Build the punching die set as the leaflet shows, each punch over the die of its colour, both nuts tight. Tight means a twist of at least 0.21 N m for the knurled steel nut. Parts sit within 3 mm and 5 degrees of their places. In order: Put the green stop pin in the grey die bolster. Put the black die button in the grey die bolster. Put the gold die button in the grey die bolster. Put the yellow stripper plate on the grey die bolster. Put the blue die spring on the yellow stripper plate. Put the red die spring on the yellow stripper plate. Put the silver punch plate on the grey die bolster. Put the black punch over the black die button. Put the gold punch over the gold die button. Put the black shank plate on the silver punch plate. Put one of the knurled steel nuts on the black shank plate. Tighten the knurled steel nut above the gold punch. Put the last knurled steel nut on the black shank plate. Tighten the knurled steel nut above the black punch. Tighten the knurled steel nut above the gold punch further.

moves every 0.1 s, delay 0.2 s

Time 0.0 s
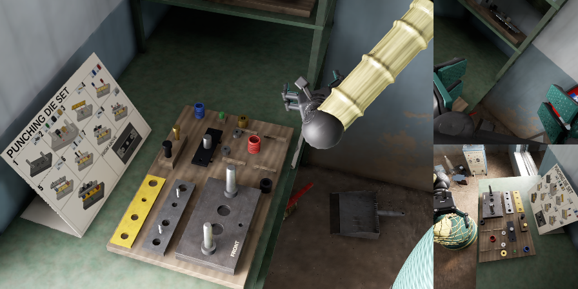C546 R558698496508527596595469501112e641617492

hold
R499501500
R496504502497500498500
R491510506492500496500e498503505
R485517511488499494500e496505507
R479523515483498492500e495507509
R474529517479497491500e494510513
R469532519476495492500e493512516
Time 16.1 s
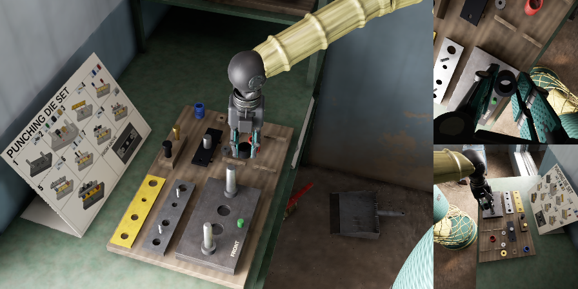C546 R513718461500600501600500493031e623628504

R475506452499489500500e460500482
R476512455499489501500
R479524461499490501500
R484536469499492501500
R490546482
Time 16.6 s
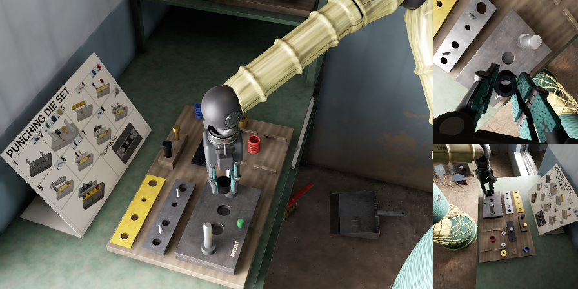C546 R500722436501600501599499514031e602625491

R496549492499498500500
R500542498e480512502
R500530500e487509503
R501515500e494504501
Re499501500
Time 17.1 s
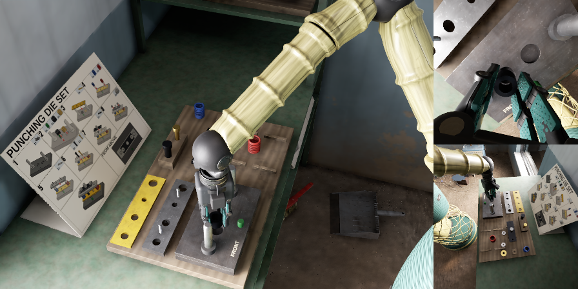C546 R496745429501600500598499520031e585630487

hold
hold
R500502500499500506500
R501503499498500511500
R504503499498500512500
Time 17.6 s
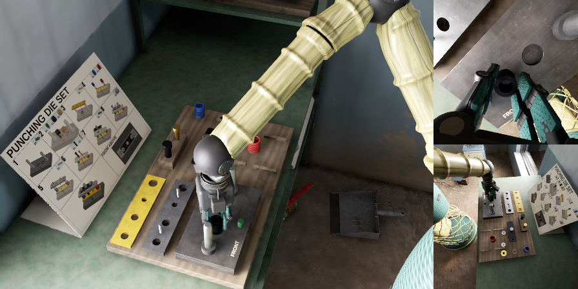C546 R496748429500600500598500520031e584631487

R503504499498500510500
R502504500498500506500
R503502501
R503501501
R501500501
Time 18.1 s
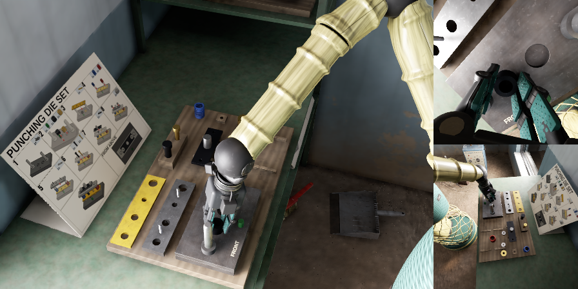C546 R497750429483598497597517519031e590628489

R501501499
R501501497501500499500
R499501498502500495500
R497500499502500491500
R496501500502500489500
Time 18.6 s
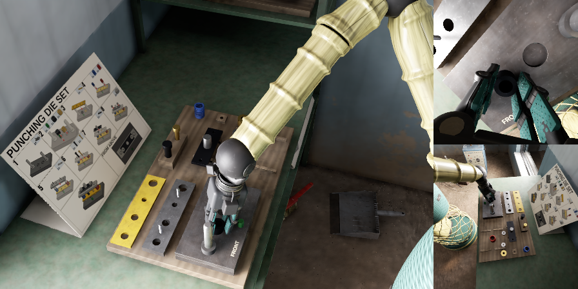C546 R498751429484599497597516520031e591628489

R496501500502500489500
R498500499502500493500
hold
hold
R500499500
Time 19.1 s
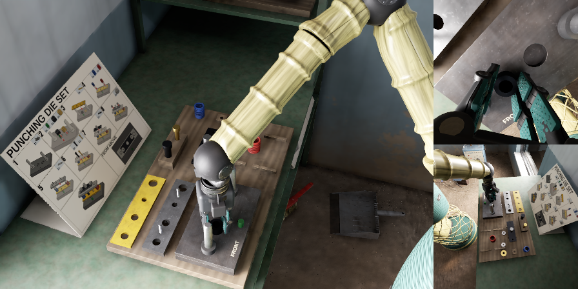C546 R496751428501600501598499520031e582631487

hold
R500503500
R500506500500500500510
R499505500500500500507
hold
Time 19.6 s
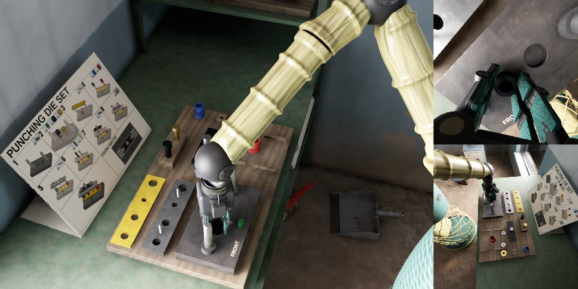C546 R496752428500600501598499520031e582631486

hold
R501498500
R500486499e507498504
R500471499
R501457500
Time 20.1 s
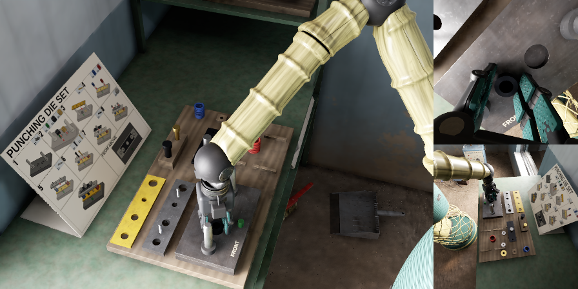C546 R496752428501600501598499520038e581631486

R501449502500500500509
R502449510
R504456523e528496515
R507472538e528504524
R510489549e528509528
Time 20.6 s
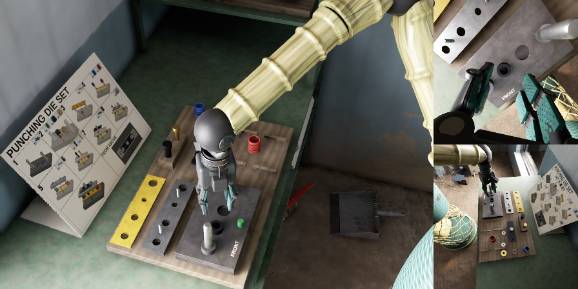C546 R497728431500600501598500520047e593626488

R510499554e527512529
R510501554e526514528
R511502554e526515527
R511503554e525515525
R511503554e524515523
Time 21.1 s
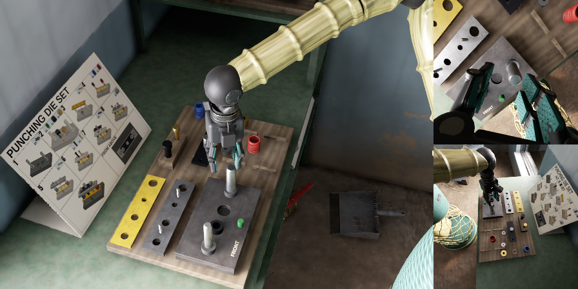C546 R502723459500600500598500520047e608631503

R510503554e524516522
R510503554e523517521
R510503555e522517519
R511502555e521516518
R511503554e520517517
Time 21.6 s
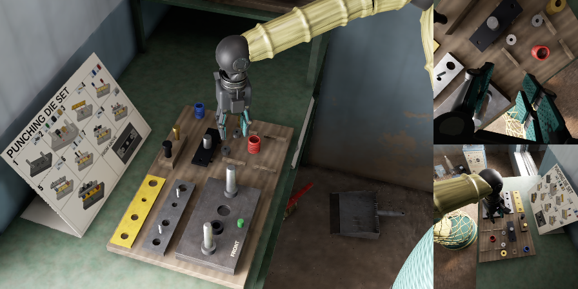C546 R508724488500600500598500520047e622640516

R511503554e518517515
R510505553e516517514
R509513551e513518514
R508524546
R506538534
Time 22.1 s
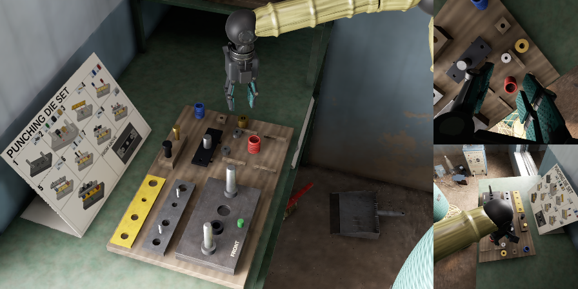C546 R514726518500600500598500520047e633650525

R504546520
R502541509e497515509
R501529502
R500515499
hold
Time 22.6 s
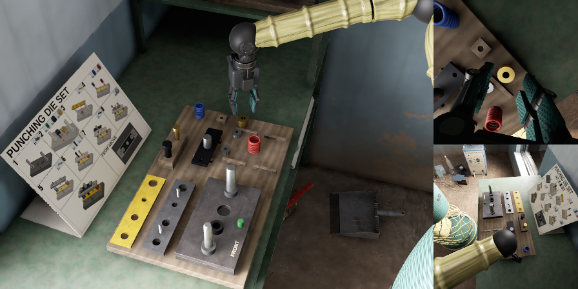C546 R516746531501600500598499520047e634660532

R500500499
hold
R500501500
R500508499
R501516499
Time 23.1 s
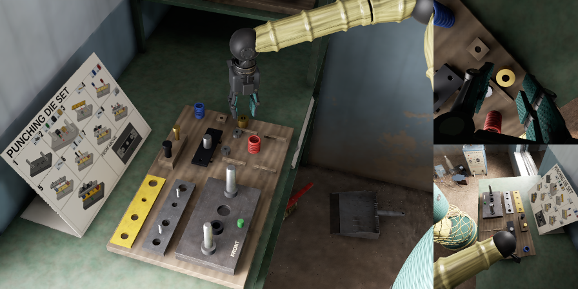C546 R517748531500600501598499520047e634661532

R501520499
R500518499
R500510499
hold
hold
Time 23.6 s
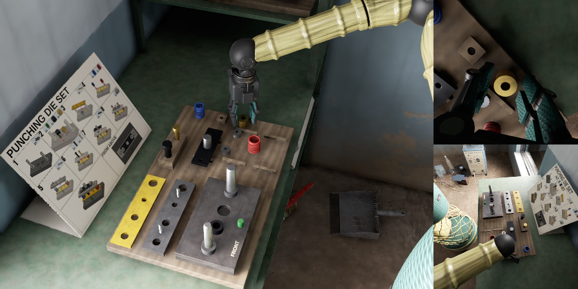C546 R517757531501600501598499520047e632663533

R500499499500500500471
hold
hold
hold
R500497499
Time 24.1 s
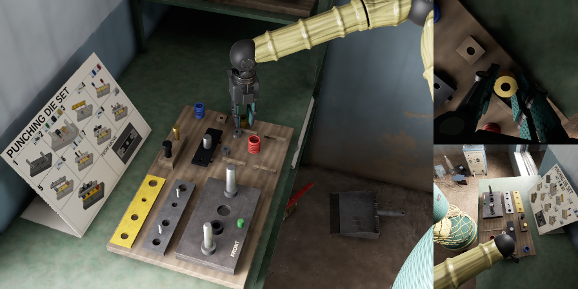C546 R517757531501600501598499520030e632663533

R500485499e504499500
R499471498
R499458493
R498454484
R495462469e498481488
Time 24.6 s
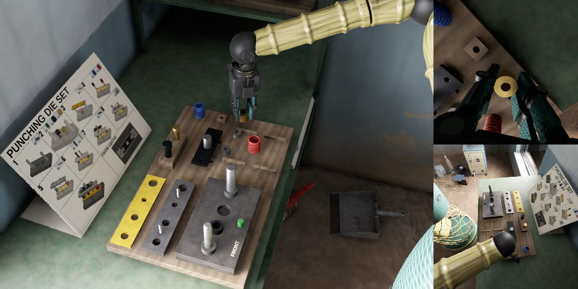C546 R517749531500600501598500520030e634662533

R492475455e491482487
R490483449500500500500e486481486
R490484448e485480485
R491485448e484480484
R491486447e483481483
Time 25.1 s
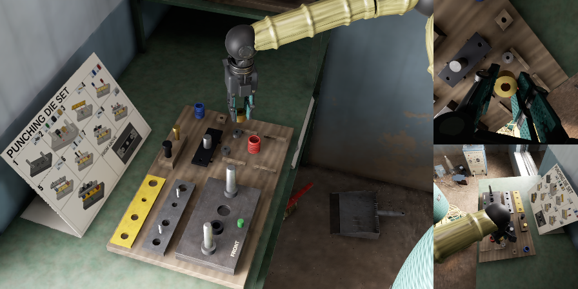C546 R513733510500600501598499520030e631651526

R490486447e482481482
R490485447e481481480
R490485447e481481479
R491486447e480482478
R491486448e480482477
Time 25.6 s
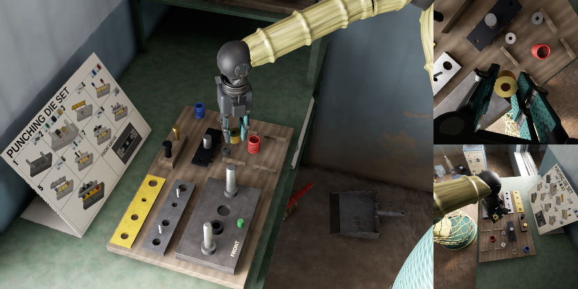C546 R508725481500600501598499520030e621640516

R490487448e479483476
R490492447e477485475
R490501449
R492519460
R495538473
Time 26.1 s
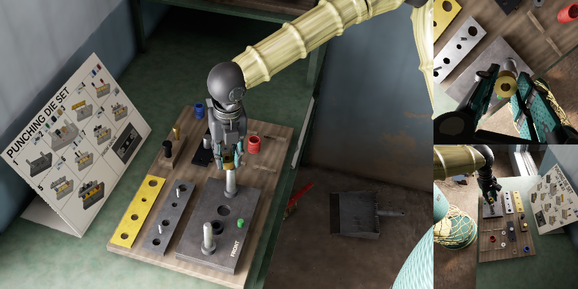C546 R503720453500600501598499520030e610630502

R498550487
R499550496e478513503
R500541499
R500530501
R500515500
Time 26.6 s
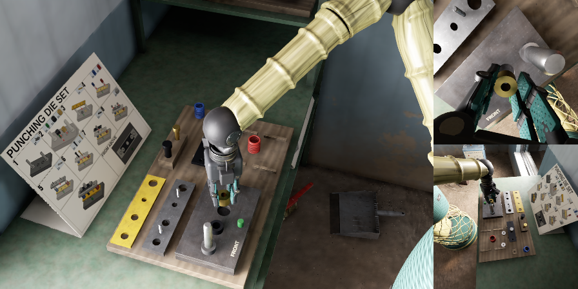C546 R501742442501600501598499520030e596631497

hold
hold
hold
R500501500501500494500
R499503500502500489500
